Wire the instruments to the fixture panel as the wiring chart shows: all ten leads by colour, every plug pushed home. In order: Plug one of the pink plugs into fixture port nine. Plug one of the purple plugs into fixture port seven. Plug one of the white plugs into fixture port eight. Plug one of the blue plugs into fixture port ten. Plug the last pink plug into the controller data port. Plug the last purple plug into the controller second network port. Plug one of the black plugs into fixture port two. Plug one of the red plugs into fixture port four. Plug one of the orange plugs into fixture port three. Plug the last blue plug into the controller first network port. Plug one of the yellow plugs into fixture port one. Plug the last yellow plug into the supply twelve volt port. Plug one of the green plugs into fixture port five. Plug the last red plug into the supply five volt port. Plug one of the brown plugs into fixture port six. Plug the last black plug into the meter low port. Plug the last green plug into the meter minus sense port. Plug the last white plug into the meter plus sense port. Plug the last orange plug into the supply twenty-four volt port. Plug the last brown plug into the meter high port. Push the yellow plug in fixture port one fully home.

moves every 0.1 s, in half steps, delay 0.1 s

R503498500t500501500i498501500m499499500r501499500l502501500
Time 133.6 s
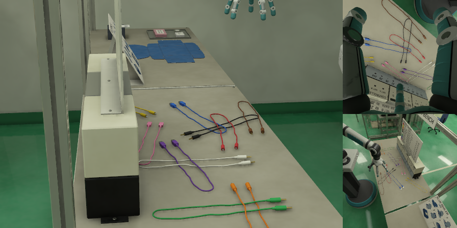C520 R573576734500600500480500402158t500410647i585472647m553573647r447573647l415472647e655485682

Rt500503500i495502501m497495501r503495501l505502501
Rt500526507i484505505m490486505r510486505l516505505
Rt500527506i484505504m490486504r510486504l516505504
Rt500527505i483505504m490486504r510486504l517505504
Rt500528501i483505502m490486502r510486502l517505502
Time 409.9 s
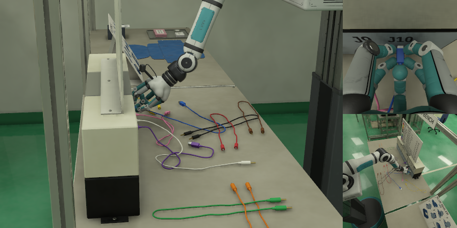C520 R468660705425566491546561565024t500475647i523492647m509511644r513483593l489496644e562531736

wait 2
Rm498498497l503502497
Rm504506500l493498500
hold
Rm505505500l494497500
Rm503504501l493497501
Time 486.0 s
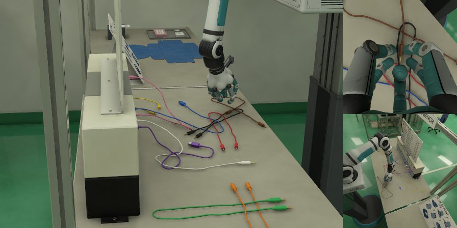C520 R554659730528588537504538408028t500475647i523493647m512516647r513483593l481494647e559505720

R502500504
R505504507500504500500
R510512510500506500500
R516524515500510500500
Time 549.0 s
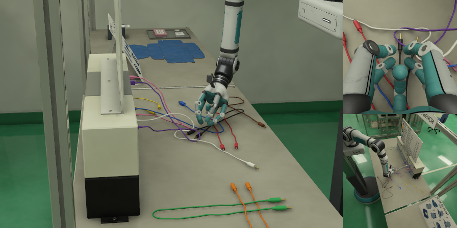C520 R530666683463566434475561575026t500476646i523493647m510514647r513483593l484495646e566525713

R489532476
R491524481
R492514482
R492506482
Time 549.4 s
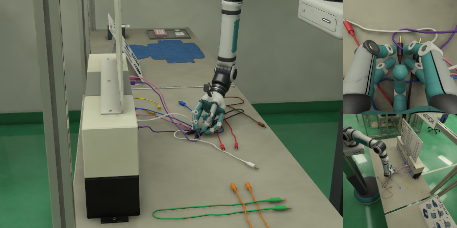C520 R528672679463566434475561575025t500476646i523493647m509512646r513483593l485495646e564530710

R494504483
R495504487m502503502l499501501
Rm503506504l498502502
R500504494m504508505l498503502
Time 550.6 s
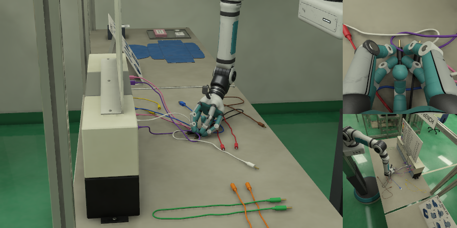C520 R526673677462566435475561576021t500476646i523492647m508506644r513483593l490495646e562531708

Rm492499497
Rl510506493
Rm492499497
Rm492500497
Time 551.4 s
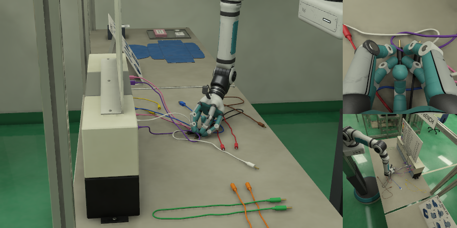C520 R527672676462566435475561576022t500476646i523492647m508507644r513483593l490496645e562531708

R509494514
R516494523m492497496
R519496529m492493495l508505495
R521496530m492491493l507505495
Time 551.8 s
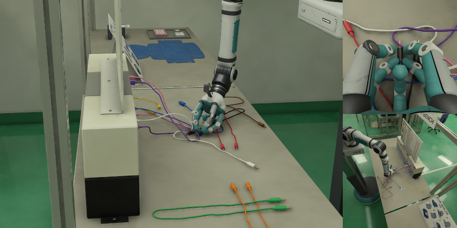C520 R529672681463566434475561575023t500476646i523492647m508510645r513483593l491496644e565530712

R521496533m492490492
R519494529
R515486522
R510476515
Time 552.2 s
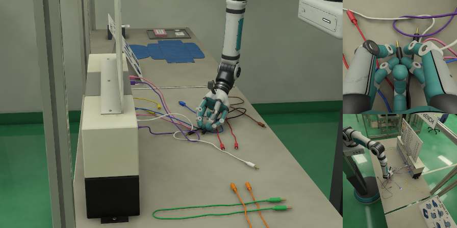C520 R532671687463566434475561575021t500476646i523492647m508506643r513483593l491498644e568530716

R509464508
R506460505
R506466503
R504474501
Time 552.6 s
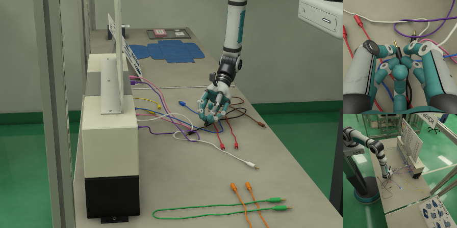C520 R534663689463566435475561575018t500476646i523492647m505503641r513483593l493499643e570522717

hold
hold
R501498499
hold
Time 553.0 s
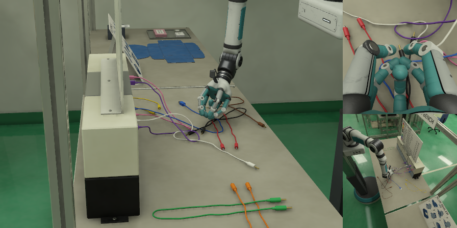C520 R534661689463566434475561575018t500476646i523492647m504503641r513483593l493499643e570520717

Rm496498499l504501499
Rm505510505l491496503
hold
Rm505509503l492496502
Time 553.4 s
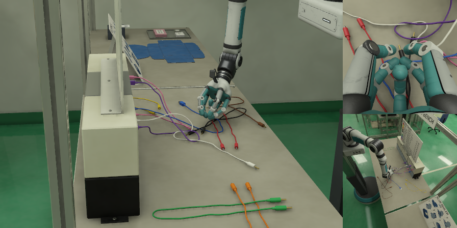C520 R534661689463566434475561575022t500476646i523492647m507509644r513483593l488497645e570520717

Rm505507502l493497502
hold
hold
hold
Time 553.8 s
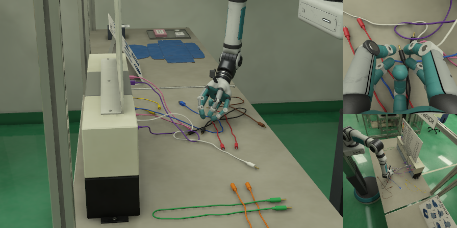C520 R534661689463566434475561575028t500476646i523492647m512516646r513483593l481494647e570520717

hold
hold
Rm497497500l504501500
hold
Rm498497500
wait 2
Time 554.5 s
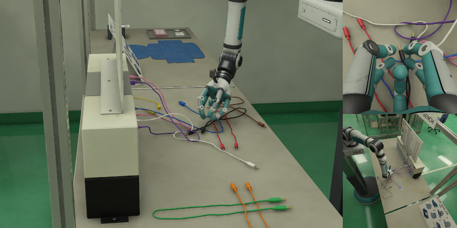C520 R534661689463566434475561575025t500476646i523492647m510513646r513483593l484495647e570520717

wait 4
R497506494500490500500
R488514489500478500500
R482524484500470500500
R479530481500466500500
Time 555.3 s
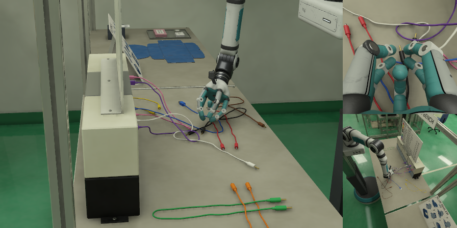C520 R532664688470566431467561572025t500476646i523492647m510513646r513483593l485495647e567525715

R485532484500474500500
R494530492500488500500
R501524499
R504518504
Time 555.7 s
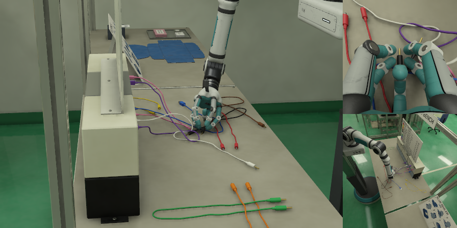C520 R529671685481565427457561566025t500476646i523492647m510513646r513483593l485495647e565533712

R505510507501500501500
R503504508
Rl497504501
Rl494507501
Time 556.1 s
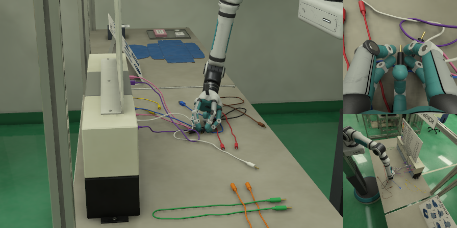C520 R530673686481565427456561566025t500476646i523492647m513509646r513483593l487492646e566535712

Rl492510501
Rl491509502
Rl491509502
Rm489492493l496505501
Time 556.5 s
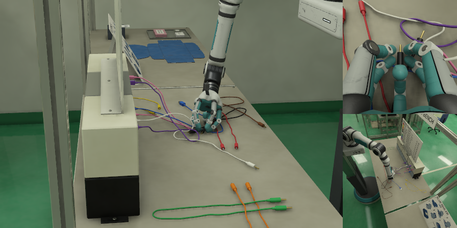C520 R530672686481565427456561566025t500476646i523492647m512510646r513483593l486493646e566535712

Rm488491492l508507497
Rm489490491l513508492
Rm488492490l512508492
R501500501m486494490
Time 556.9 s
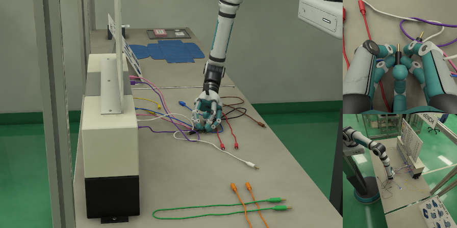C520 R530673686481566427456561566020t500476646i523492647m507504642r513483593l488492646e566535712

hold
Rm487495492
hold
hold
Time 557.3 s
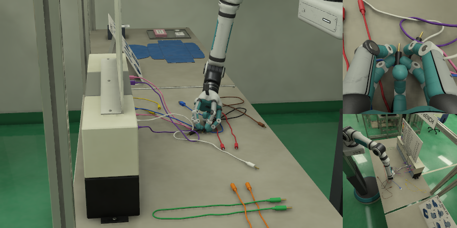C520 R530673686481566427456561566019t500476646i523492647m506503641r513483593l488491646e566535712

Rl511509492
hold
hold
hold
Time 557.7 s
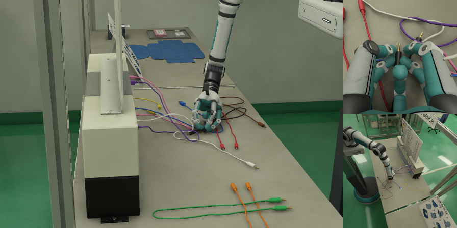C520 R530673686481566427456561566019t500476646i523492647m506503641r513483593l488491646e566535712

hold
hold
R503494500
R503486500
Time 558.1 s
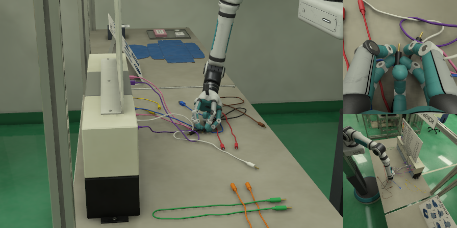C520 R530673686481566427456561566019t500476646i523492647m506504641r513483593l488491646e566535712

R503476500
R501466501
R500462500
R501460499
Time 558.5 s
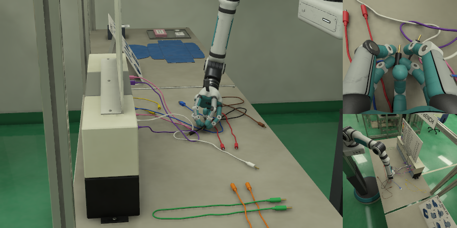C520 R530667687481566427456561566019t500476646i523492647m504505641r513483593l486493646e566528712

R503468497
R501478499
R501488499
hold
